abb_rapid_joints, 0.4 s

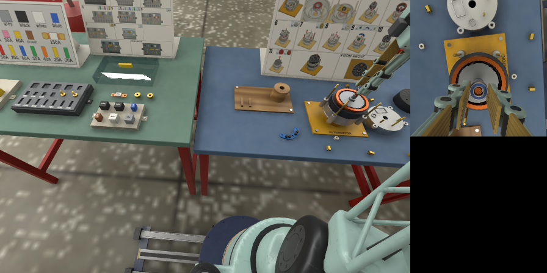R joints 30 21 116 1 43 -105, 576 -313 992, 0 1 -100, -96 27 0, 30. Torso joints 28. Base. Camera 49 214 1443, 53 3 -85, 7 -100 0
MoveAbsJ [30.1,21.4,115.9,0.8,43.0,-105.3], vmax, fine, tool0;
g_MoveTo 30.2;
Set_torso [28.1];
Set_base [0.0,0.0,0.0];

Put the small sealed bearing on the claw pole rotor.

MoveAbsJ [30.1,21.9,116.5,0.8,41.8,-105.3], vmax, fine, tool0;
g_MoveTo 20.3;
Set_base [0.0,-0.1,0.0];
